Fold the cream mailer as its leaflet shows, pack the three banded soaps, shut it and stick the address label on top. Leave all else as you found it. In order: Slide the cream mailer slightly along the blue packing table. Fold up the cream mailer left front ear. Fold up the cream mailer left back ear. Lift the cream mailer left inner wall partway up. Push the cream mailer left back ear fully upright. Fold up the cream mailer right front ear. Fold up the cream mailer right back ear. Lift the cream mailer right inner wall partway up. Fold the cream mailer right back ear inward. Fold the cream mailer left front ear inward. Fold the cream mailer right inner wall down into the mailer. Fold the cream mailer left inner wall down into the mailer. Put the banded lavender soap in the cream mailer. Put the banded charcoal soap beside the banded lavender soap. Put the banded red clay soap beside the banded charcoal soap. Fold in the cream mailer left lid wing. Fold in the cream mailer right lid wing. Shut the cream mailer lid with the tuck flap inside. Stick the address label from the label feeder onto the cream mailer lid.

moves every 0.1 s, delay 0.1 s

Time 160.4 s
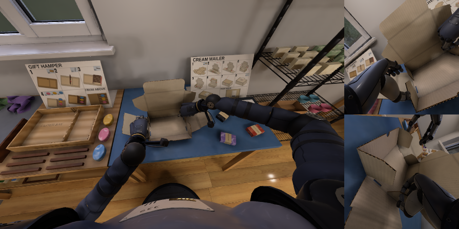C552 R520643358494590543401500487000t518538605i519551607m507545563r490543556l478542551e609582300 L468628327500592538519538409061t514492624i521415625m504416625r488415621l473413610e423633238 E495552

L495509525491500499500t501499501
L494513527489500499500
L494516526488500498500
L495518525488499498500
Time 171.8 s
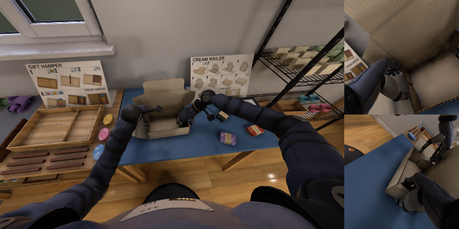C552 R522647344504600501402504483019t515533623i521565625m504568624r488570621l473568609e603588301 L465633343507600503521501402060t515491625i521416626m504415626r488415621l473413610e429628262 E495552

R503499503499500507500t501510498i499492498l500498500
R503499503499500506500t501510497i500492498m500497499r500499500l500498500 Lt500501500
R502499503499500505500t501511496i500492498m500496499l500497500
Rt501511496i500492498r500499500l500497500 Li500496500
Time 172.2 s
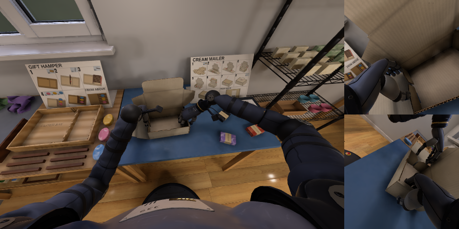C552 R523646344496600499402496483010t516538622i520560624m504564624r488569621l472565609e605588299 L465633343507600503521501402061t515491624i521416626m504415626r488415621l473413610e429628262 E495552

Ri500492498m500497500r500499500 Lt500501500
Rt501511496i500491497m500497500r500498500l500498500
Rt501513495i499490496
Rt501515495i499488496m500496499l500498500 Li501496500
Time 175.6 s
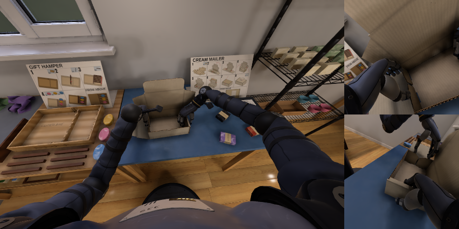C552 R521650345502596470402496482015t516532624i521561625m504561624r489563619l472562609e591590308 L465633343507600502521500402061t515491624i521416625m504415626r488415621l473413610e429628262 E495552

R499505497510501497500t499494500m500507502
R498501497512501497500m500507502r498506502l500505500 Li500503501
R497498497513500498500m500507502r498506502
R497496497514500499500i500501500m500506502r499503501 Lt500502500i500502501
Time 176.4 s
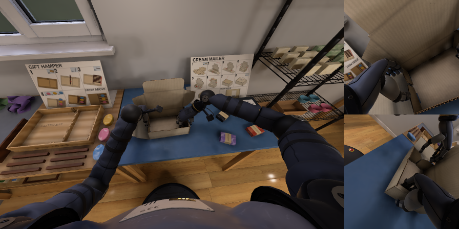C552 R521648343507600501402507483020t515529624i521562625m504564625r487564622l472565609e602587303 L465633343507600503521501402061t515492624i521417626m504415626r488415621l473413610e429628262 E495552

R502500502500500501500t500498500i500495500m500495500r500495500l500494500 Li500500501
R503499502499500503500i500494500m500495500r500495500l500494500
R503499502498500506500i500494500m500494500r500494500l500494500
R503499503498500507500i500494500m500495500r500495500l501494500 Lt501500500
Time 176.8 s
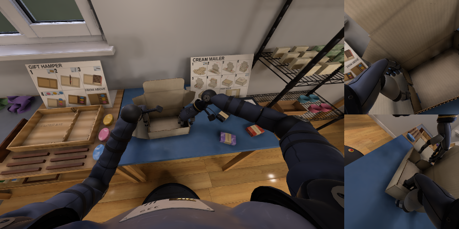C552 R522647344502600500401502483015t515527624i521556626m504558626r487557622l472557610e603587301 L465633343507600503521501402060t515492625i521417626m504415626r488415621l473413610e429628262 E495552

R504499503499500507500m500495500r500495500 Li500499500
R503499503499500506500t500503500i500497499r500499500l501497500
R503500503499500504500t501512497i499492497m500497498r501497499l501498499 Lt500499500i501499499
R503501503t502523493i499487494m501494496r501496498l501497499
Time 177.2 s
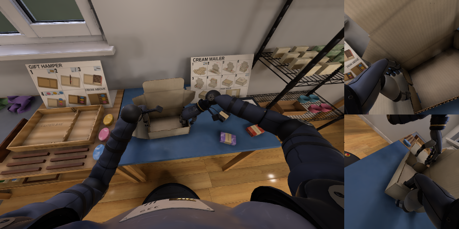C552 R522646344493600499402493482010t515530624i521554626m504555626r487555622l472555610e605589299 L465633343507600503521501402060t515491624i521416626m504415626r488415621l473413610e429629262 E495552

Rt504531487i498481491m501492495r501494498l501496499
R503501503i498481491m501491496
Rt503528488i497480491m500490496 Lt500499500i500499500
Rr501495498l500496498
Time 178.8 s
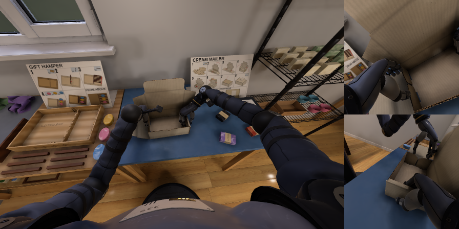C551 R522649345501592461402493482005t517533624i521552626m504553625r488552621l473551609e588590311 L465633344507600502521501402060t515489624i521414625m504415626r488415621l473413610e429629263 E495552

R504518502t499510497
Rl499500500 Li500502500
Rr500501500 Lt500502500i500503500
Li501503500
Rt499508498i499494498m500499499
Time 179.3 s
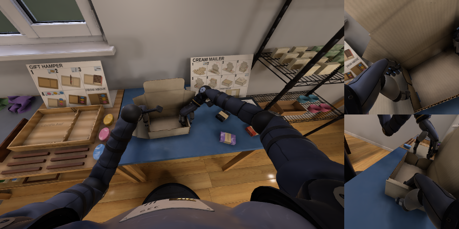C551 R522649345501592462402494481005t517533624i522552626m504552625r488552620l472552609e588590311 L465633344507600502521501402060t515490624i521414625m504415626r488415621l473413610e429629263 E495552

R504518501t498507498r500502501l501500500 Li500503501
R504519501t498506498 Li500504501
R504520501t498506499i499495499
R504521501t498506499m500499500r499503501 Lt499502501
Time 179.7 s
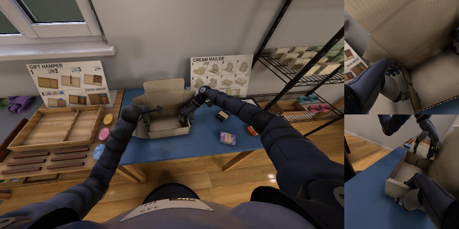C551 R522649346501593462402494481005t517532624i521552626m504553625r488552620l472552609e588590311 L465633344507600503521501402060t515490624i521414626m504415626r488415621l473413610e429629263 E495552

Rt498505499
Rr499504502 Li500505500
R505520501i500496498
Lt499503500
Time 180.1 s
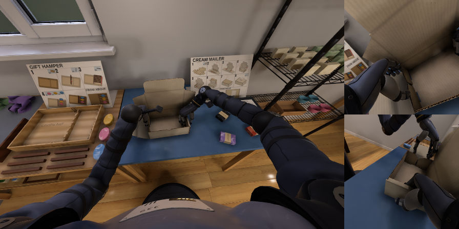C551 R521649346501593463402493481006t517531624i521551626m504552625r488552619l472552609e588590311 L465633344507600502521501402059t515490625i521414626m504415626r488415621l473413610e429629263 E495552

R505519501494502497500t499504499i500498499r500503502 Li499505500
R504516500500502497500t500501500i499500500r500501500 Lt499503500
R503513498506501497500t500499500i500502501m500501500l500501500 Li499505500
R502509498509501497500t500498500i500504501m500503501r500503500l500503500
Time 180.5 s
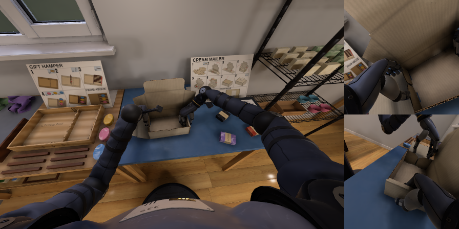C551 R521650345501594466402495482006t517530624i521551626m504552624r489551619l472552609e590590309 L465633344507600502521501402060t515491624i521415625m504415626r488415621l473413610e429629263 E495552

R501505498511501497500t500497500i500505501m500505502r500505501l500504500 Li500504500
R499501498512500498500t500495500i500508501m500509502r500507501l500507500e516492494 Lt500501500
R498498498513500498500t499493500i500515499m500513501r499510502l500512500
R497496498514500498500t499497500i500510499m500513501r499510502
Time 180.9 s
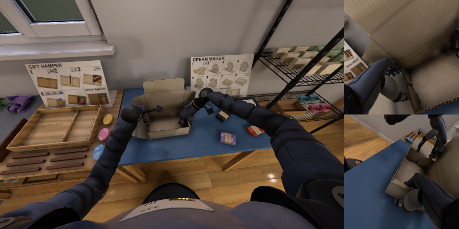C552 R521650344504599486402502482017t517526625i521558627m504558625r489557620l472557609e598587305 L465633343507600502521501402061t514493624i521417625m504415626r488415621l473413610e429628262 E495552

R497495498513500499500t498510500i501494500m500498501r499499502l500495500 Lt501499501
R499497500507500499500t499511500i500493500m500497501r500497501l500495500 Li500502501
R501500502502500498500i500497499m500495500r500495500l501495500 Lt501499501
R501500502t500502499m500494499r500494500l501495500 Lt500499501i500501501
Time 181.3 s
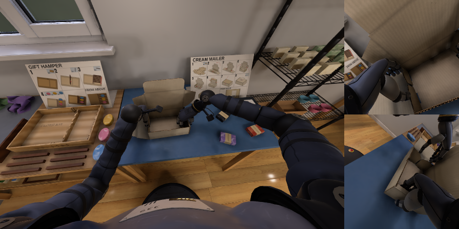C552 R521648343506600501402506483017t515529625i521560627m504561626r488560622l472558609e602586303 L465633343507600502521501402061t515492624i521417625m504415626r488415621l473413610e429628262 E495552

R501500502500500501500 Li500501500
R502499502499500504500t500506499i500495499m500499500r500499500l500498500 Lt500498500
R504498503498500506500t501520494i500488496m500499498r500497499
R505497503498500506500t503531488i499482494m500496497r501495498 Li501500500
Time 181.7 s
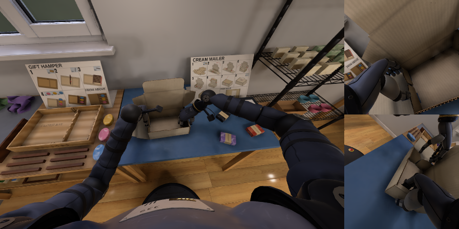C552 R521647344503600501402503483013t515531625i521559626m504559626r487558622l472555609e604586302 L465633343507600502521500402060t515492625i521417625m504415626r488415621l473413610e429628262 E495552

R504497503499500506500t504534485i499483493m500493496l501498499
R502498502499500506500t503529486i499484493r501494498l501496499 Lt501498500
R502499502499501505500t503528487i499483493m500494498
Rm500494497 Lt501498500
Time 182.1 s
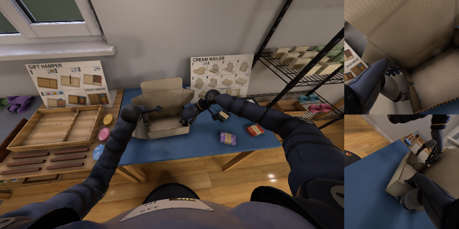C552 R523646344494600499402494482004t516538623i522556625m504557624r488557622l472557610e606587300 L465633343507600502521500402061t514492624i521416625m504415626r488415621l473413610e429628262 E495552

Ri497483492l501494498
Lt502497501i500500501
hold
hold
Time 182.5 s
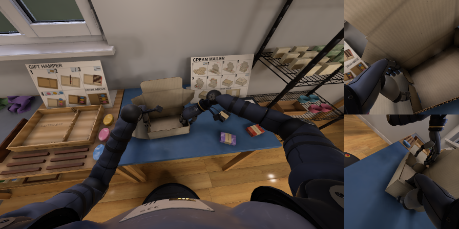C552 R523645344493600499402493482004t515538623i519556625m504557624r488556622l472557610e606587300 L465633343507600502521501402061t515492624i521416625m504415626r488415621l473413610e429628262 E495552

hold
Lt501497500
R501502504498501500500t503524489i501486494m501495498
R500507505491501498500t503519493i501488496m501497499l502495499 Li500499500
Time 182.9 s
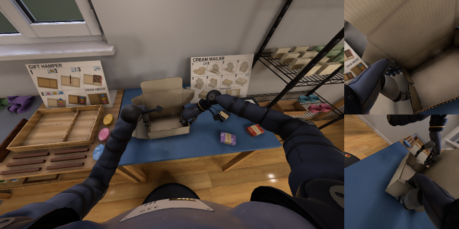C552 R523646344494600498402493482004t515538623i519556625m504557624r488556622l472557610e605587300 L465633343507600502521501402060t515491624i521416626m504415626r488415621l473413610e429629262 E495552

R499511506484501496500t502515494i501490496r500495498
R499511506481500495500t502513495i501491496m500498499l501496499
R499508506482500496500t501512496i500492497m500499500r500497499l500497499
R500508505483500497500t501511496i500494498l500498499
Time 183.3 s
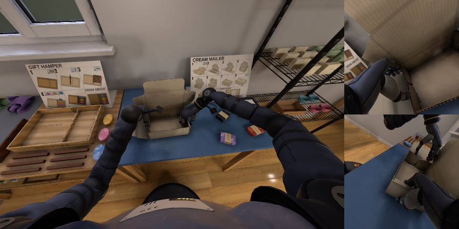C552 R522648344499597474402494482005t516536624i521555625m504556624r487555622l473555609e595589306 L465633343507600502521501402060t516491624i521415625m504415626r488415621l473413610e429629262 E495552

R500509504485500497500t500511497m500501500l499499499
R500511504489500497500t500510497
R501513503492500498500i500495498
R502516502494501498500t500512496l500500501
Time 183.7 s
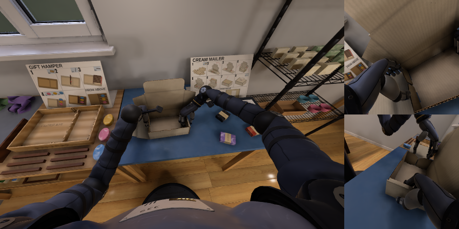C551 R522649345502592461402494482006t516535624i521555625m504557624r487554621l472554608e588590310 L465633343507600502521501402060t516490624i521414625m504415626r488415621l473413610e429629262 E495552

R502517502 Li499502501
R502517502r500499500 Lt499499501
Rt500512496 Li499503500
Lt499500501
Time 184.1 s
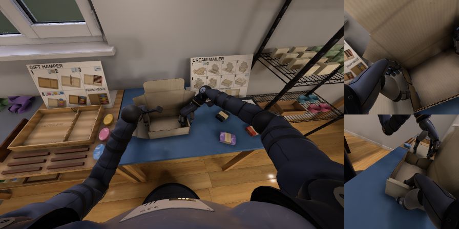C551 R522649346502593462402494481006t516535624i521555625m504557624r488554621l472554610e588590311 L465633344507600502521501402059t516489624i521414626m504415626r488415621l473413610e429629263 E495552

Li500504500
Rt500511497 Lt498501500
Li501504500
R502517502t499510497i499497499 Lt498501500
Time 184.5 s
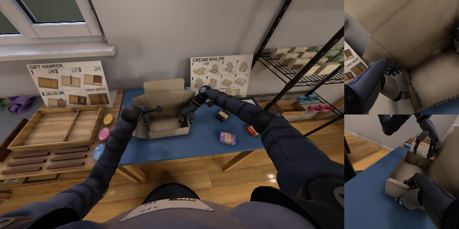C551 R522649346502593462402494481007t517534624i521555624m504557624r488554621l472554610e588590311 L465633344507600502521500402059t515489624i521414625m504415626r488415621l473413610e429629263 E495552

R502518502t499509497r500501500 Lt499501500
R502520502t499508498i500498500 Lt499502501i500504500
R502521502m500501501
R503521501t498507498i500499500r500502501 Li500505500
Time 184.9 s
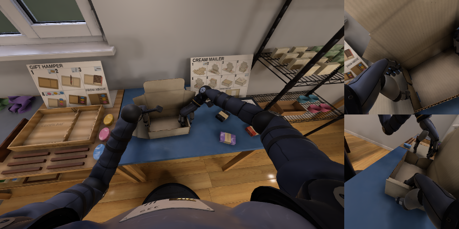C551 R522649346502593463402494481008t517533624i521554625m504557624r488553620l472554610e588590311 L465633344507600502521500402058t515489625i521416625m504415626r488415621l473413610e429629263 E495552

Rr499503502
Lt499504500
Rr499504502l500501500
Li499501501
Lt500505500
R503518500495502498500t499504499r500502501l501500500
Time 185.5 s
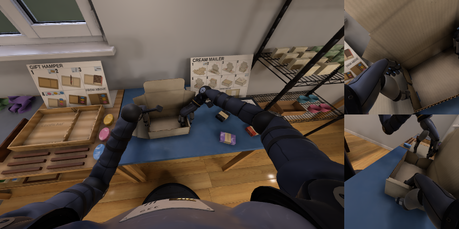C551 R522649346502593464402494481008t517533624i521554625m504558625r488553619l472555610e588590311 L465633344508600502521500402057t515489625i521418625m504415626r488415621l473413610e429629263 E495552

R501515499501502498500t500499500i500499500r500499500l500499500e506500497 Li500499500
R500512498506502497500t500498500i500502500m500502500r500501500l500501500 Lt500505500
R500507498509501497500t500498500i500503500m500504501r500503501l500503500
R499503498511501498500t500497500i500505500m500506502r500505501l500505500 Li500496500
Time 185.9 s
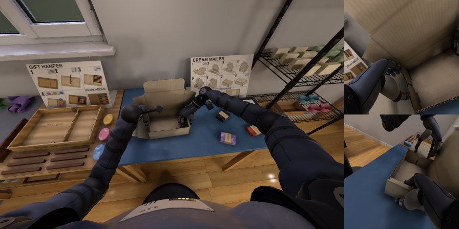C552 R521650345503596473402498482011t517530625i521555625m505557623r488553619l472555609e594588308 L465633343507600502521500402058t515491624i521419625m504415626r488415621l473413610e429628262 E495552

R498500498513501499500t500494500i500511501m500510502r500512501l501510500
R497497498514500499500t499496500m499512502r499512501l500509500 Lt500503500i501494500
R496495498514500498500i500507500m499510501r499512501l500507500 Li501493501
R497495499511500498500t498509500i500496500m499496501r499504501l500494500 Li501492501
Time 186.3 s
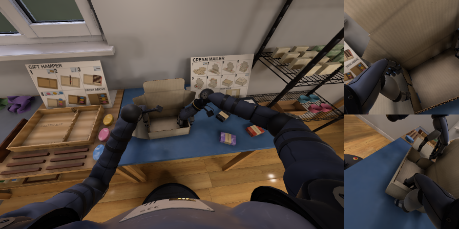C552 R521649344505600493402503483027t516526625i521566626m504568625r488566620l472565610e600586304 L465633343507600502521500402059t515492624i521420625m504415626r488415621l473413610e429628262 E495552

R499498501506500498500t499509500i500498500m500495500r500502501l501494500
R501500502t499503500i500499500m500494500r500501501l501493500 Lt500503500i501491500
R501501502m500493499l501493500 Lt500503500i501490500
R502500502499500502500t501516495i500490497m500495498r500499500l500500499
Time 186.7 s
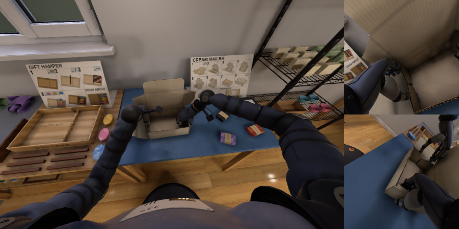C552 R521648344507600501402507483022t515529625i521566626m504565626r488570622l472559610e602585303 L465633343507600502521501402059t515491624i521419625m504415626r488415621l473413610e429629262 E495552

R503498503499500504500t502529490i500484496m501493497r500497499 Li501489500
R504497503499500506500t504537483i499480493m501493496r500495499
R502496502498500507500t504531485l501500500 Li501488500
R500497502498500507500t503527487i499486494m500495498r500497499 Lt501502501
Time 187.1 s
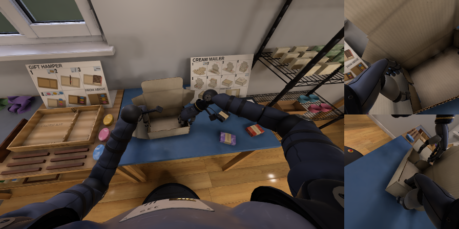C552 R522646344500600501401501483004t515539623i521558624m504559624r488566621l472560609e604586301 L465633343507600502521501402060t515491624i521417625m504415626r488415621l473413610e428629261 E495552

R500498502499500506500i500484494m500494498r500497500 Li500489500
R500499503499500504500t504525488
R500500503i499484493l500497499
Rm500493497r500497500
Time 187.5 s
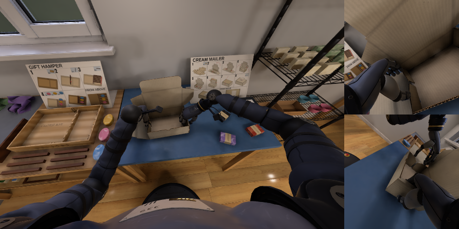C552 R523645344493600499402493483004t516540623i522558625m504559624r488563621l473561609e606587300 L465633343507600503520501402061t515491625i521413625m504415626r488415621l473413610e428629261 E495552

Lt500502500i500494500
hold
Rr500497499 Li500496500
Li500497500
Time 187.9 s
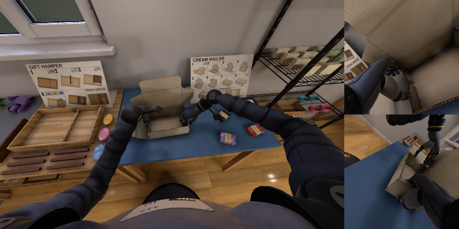C552 R523645344493600499402493483004t515540623i520558625m504559624r487560621l472560609e606587300 L465633343507600503520502402062t515491624i521412625m504415626r488415621l473413610e428629261 E495552

Li500498500
Rt503524489
Li501499500
R500501502
R499504503496500499500t503522490 Lt501501500i501500500
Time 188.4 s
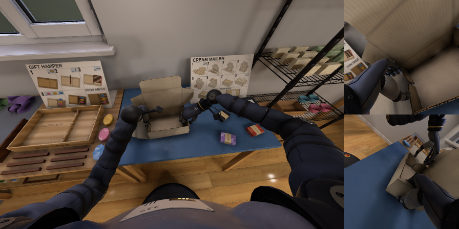C552 R523645344493600499402493483004t515540623i520558625m504559624r487560621l472560609e606587300 L465633343507600503521501402062t515491624i521412625m504415626r488415621l473413610e428629261 E495552

R499510504489500497500t503520491i500486494 Li500501501
R498513505483500496500t503519492m501494497r500499500
R498511505481499496500e474502518 Li500502501
R498508505482499497500t503518493i500487495m500496498
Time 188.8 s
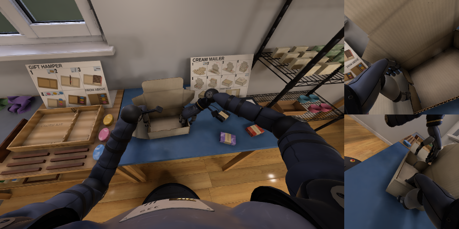C552 R523648344498598482402495483004t515539623i520558624m504558623r487559620l473559609e597588305 L465633343507600503521501402062t516492624i521414625m504415626r488415621l473413610e428629261 E495552

R498507504484500497500i500488495l499499500 Lt499500500i500501500
R498509503486500497500t502518493r500499500 Lt499500500
R499511503489499498500 Li499502500
R499514502492500498500i500490496m501498499l501500500
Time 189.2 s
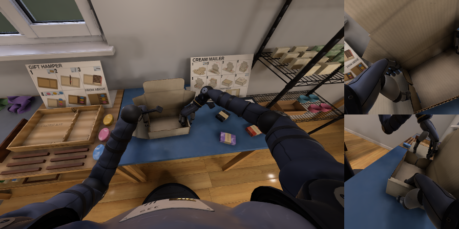C551 R522649345501593463402494482005t516537624i520556624m504557623r487558620l472558609e589589310 L465633343507600503521501402061t516491624i522413625m504415626r488415621l473413610e428629262 E495552

R500516502t502523490i500491497m501499500 Lt499501501
R501517501r500499500 Lt499501501i500505501
R501517501i499492497m500499500
Rt501522490 Li500506501
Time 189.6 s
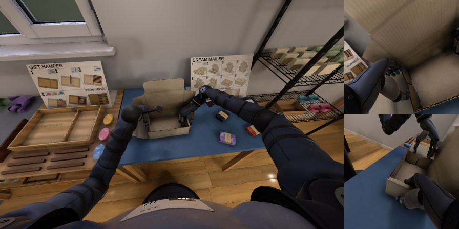C551 R522649346502593464402495481004t517538624i521556624m505557623r487558621l472558609e588589311 L465633344507600502521501402060t516490624i521412626m504415626r488415621l473413610e429629263 E495552

R500517501492502499500 Li500506500
Rr500499500 Li500507500
Lt499502500
R500515500t500512496i500496498m500499500 Li499507499
R500513500t499500500i500500501m500501500r500501500 Li499507499
R500510501t500499500i500502500m500502500r500502500l500502500
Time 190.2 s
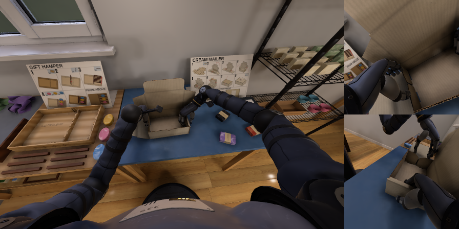C551 R522649346502593464402495481005t518537624i521556624m505557623r487557621l472558609e588589311 L465633344507600502521501402059t515490624i521416625m504415626r488415621l473413610e429629263 E495552

R501509500t500498500i500503500m500503500r500504500l500503500 Lt498502501i500505500
R502508500 Li500504501
Li500503501
Rt500502499 Li500502501
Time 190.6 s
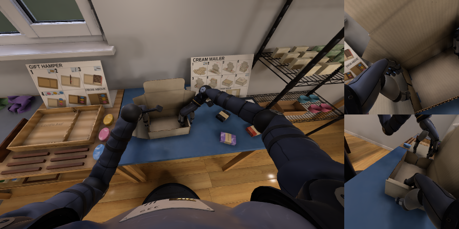C552 R522649345502592462402495482013t517532624i521560624m504560623r487560621l472560609e588589310 L465633343508600502521500402059t515491625i521419625m504415626r488415621l473413610e429628262 E495552

Lt499500500i500501501
Rt500503499 Li501500500
Li501499500
Rt500504499i500499500
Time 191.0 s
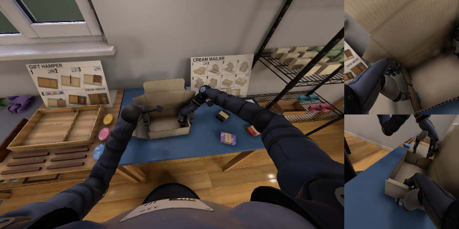C552 R522649345502592461402495482013t517532624i521560624m504560624r487561621l472560609e588589310 L465633343507600502521500402059t515491624i521418625m504415626r488415621l473413610e429628262 E495552

Li500499500
Li500498501
R503506500499501500500t501504499 Lt500501500
R503502499507502501500i500498499 Li500497501
R503500498513502502500t501504498 Li500496500
